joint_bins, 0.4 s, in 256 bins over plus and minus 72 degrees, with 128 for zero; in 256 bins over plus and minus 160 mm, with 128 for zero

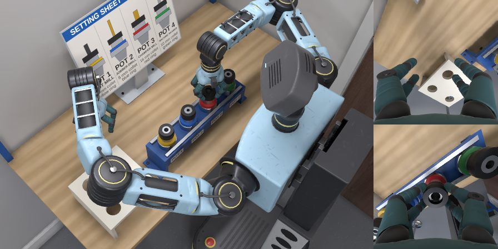R joints 95 40 -82 125 99 -97 -145, 348 -92 182, -1 0 -100, -63 -78 0, 30, tips 19 -23 130, 19 23 130, -19 23 131, -19 -23 130. L joints 116 41 -113 83 -70 87 -108, 537 230 202, 0 0 -100, -83 -56 0, 70, tips 19 43 131, 19 -43 131, -19 -43 131, -19 43 131. Torso joints 632. Base. Camera -91 585 1301, 32 -41 -86, -78 -62 0

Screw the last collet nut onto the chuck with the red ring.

129 128 126 128 128 129 150 33 128 128 128 128 128 128 128 129 128 128 128 128 128 128 128 128 128 128 128 159 128 128 128 128 128 128 128 128 128 128 128 128 128 128 128 128
